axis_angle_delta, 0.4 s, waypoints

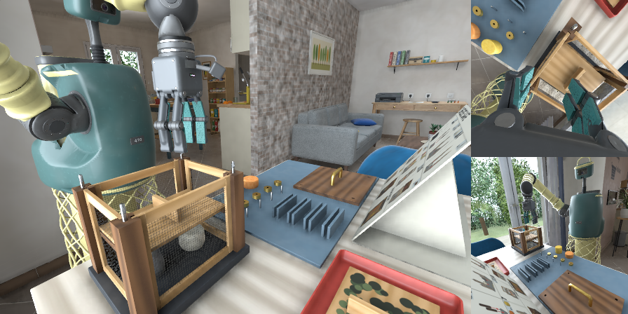R 664 -224 235, 1 -1 -100, 17 -99 1, 66. Base. Camera 970 -546 328, -49 82 -29, 86 50 -3

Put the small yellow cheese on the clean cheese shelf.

position: -1.4 9.8 -0.8; rotation: 0.00 0.00 1.00 25.9
base: 0.0 0.0 0.0
